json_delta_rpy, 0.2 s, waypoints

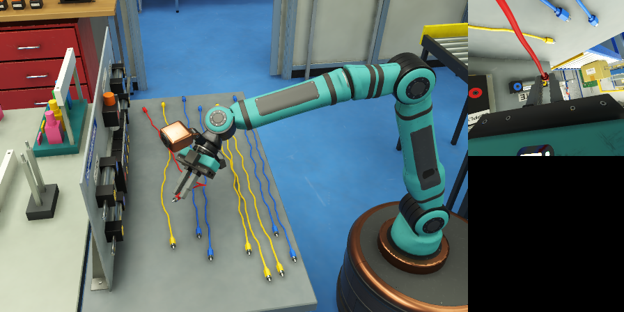R 867 364 977, 40 71 -57, -87 50 1, 14. Camera 617 1256 1803, 9 -79 -61, -99 -11 0

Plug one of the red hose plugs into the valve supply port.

{"arm": {"position": {"x": 12.4, "y": -24.6, "z": 12.3}, "rotation": {"roll": -0.4, "pitch": -0.6, "yaw": -11.5}, "grip": 0.00}}
